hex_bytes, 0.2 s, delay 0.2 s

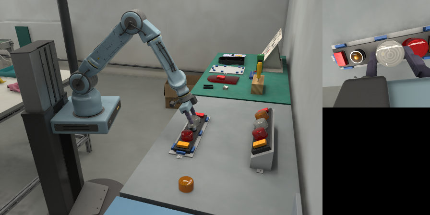R 135 623 1222, 41 90 -14, -34 1 -94, 55. Base. Camera 719, -2 42 91, 100 4 0

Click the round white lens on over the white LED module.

8008008008008008005E3800800800
